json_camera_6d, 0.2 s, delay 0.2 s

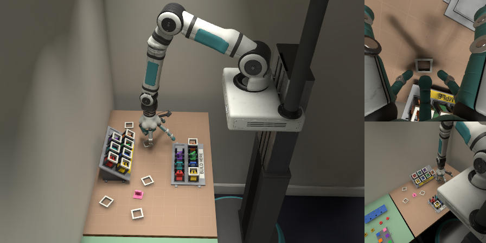R -157 76 1922, -2 76 65, -52 55 -66, 101, tips 0 -119 127, 111 -36 129, 21 30 147, 12 -17 93, -35 -12 147. Base. Camera 2219, 3 -76 -65
{"arm": {"position": [-0.157, 0.076, 1.922], "rotation": [0.856, 0.352, -0.379, -0.517, 0.547, -0.658], "gripper": 0.101, "thumb": [0.000, -0.119, 0.127], "index": [0.111, -0.036, 0.129], "middle": [0.021, 0.030, 0.147], "ring": [0.012, -0.017, 0.093], "little": [-0.035, -0.012, 0.147]}, "base": [0.000, 0.000, 0.000]}

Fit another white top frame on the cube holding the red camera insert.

{"arm": {"position": [-0.164, 0.078, 1.925], "rotation": [0.861, 0.348, -0.370, -0.508, 0.550, -0.663], "gripper": 0.101, "thumb": [0.000, -0.119, 0.127], "index": [0.111, -0.036, 0.129], "middle": [0.021, 0.029, 0.147], "ring": [0.012, -0.017, 0.093], "little": [-0.035, -0.012, 0.147]}, "base": [0.000, 0.000, 0.000]}
